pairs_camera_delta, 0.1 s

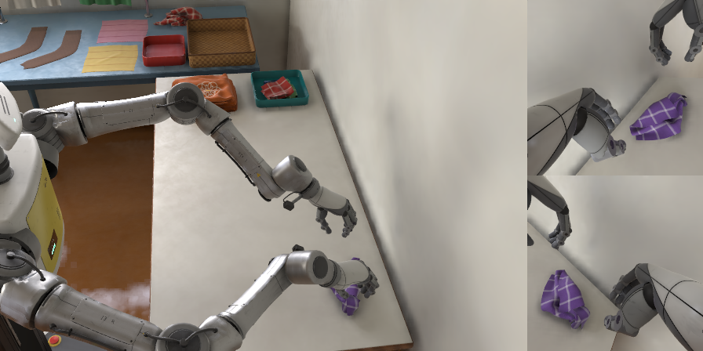R 231 294 1383, 18 67 72, 92 -37 12, 30, tips 15 27 134, 25 74 136, 7 73 136, -11 74 132. L 210 159 1548, 18 76 63, -95 -2 30, 30, tips 15 -27 134, 25 -73 135, 7 -73 135, -11 -74 131. Base. Camera 1288, 2 -74 -68

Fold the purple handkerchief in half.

R: position x=-3 y=+0 z=+1 thumb thumb_x=+0 thumb_y=+0 thumb_z=+0 index index_x=+0 index_y=+0 index_z=+0 middle middle_x=+0 middle_y=+0 middle_z=+0 ring ring_x=+0 ring_y=+0 ring_z=+0 | L: position x=+3 y=+9 z=-2 rotation rx=-0.5 ry=+2.0 rz=-0.7 thumb thumb_x=+0 thumb_y=-1 thumb_z=+0 index index_x=+0 index_y=+0 index_z=+0 middle middle_x=+0 middle_y=+0 middle_z=+0 ring ring_x=+0 ring_y=+0 ring_z=+0 | base forward=+0 left=+0 turn_left=+0.0
